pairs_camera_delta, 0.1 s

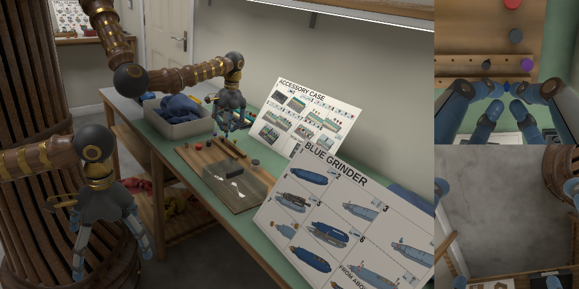R -274 241 762, -7 86 50, 34 -45 83, 195, tips 0 -110 179, 109 0 179, 0 109 179, -109 0 179. L 44 -73 1291, -7 86 50, -97 -17 16, 19, tips 0 19 179, 19 0 178, 0 -19 179, -19 0 178. Base. Camera 663, 7 -86 -50

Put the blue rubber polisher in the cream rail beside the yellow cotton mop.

R: position x=+0 y=+0 z=+0 rotation rx=-0.1 ry=+0.0 rz=+0.0 | L: position x=+0 y=+5 z=+3 grip=+1 thumb thumb_x=+0 thumb_y=+0 thumb_z=+0 index index_x=+0 index_y=+0 index_z=+0 middle middle_x=+0 middle_y=+0 middle_z=+0 ring ring_x=+0 ring_y=+0 ring_z=+0 | base forward=+0 left=+0 turn_left=+0.0
